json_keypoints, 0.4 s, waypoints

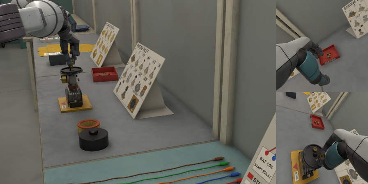R 592 -109 228, -1 0 -100, 67 74 0, 3, tips 22 43 153, 24 76 154, 9 55 79. L 615 336 305, -1 0 -100, -100 5 1, 80, tips 21 -8 153, 34 -108 155, 9 -108 154. Base. Camera 382 -1827 628, 28 91 -31, 95 -31 -3
{"right": {"points": [593.2, -109.4, 347.6, 584.8, -117.4, 227.7, 600.0, -100.5, 227.6], "thumb": [21.6, 42.7, 152.5], "index": [24.2, 76.4, 154.4], "middle": [8.5, 55.5, 78.6]}, "left": {"points": [615.3, 335.9, 425.0, 564.9, 338.9, 305.3, 664.5, 334.0, 304.7], "thumb": [21.1, -8.2, 153.3], "index": [33.6, -108.2, 154.5], "middle": [9.1, -108.3, 154.4]}, "base": [0.0, 0.0, 0.000]}

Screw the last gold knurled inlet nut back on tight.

{"right": {"points": [593.0, -109.6, 339.6, 585.6, -116.4, 219.6, 599.0, -101.5, 219.6], "thumb": [22.8, 53.8, 149.4], "index": [25.8, 65.1, 151.2], "middle": [8.5, 55.5, 78.5]}, "left": {"points": [615.1, 336.3, 425.3, 564.8, 339.2, 305.5, 664.3, 334.3, 305.0], "thumb": [21.2, -7.9, 153.3], "index": [34.1, -108.3, 154.5], "middle": [9.1, -108.4, 154.5]}, "base": [0.0, 0.1, 0.000]}
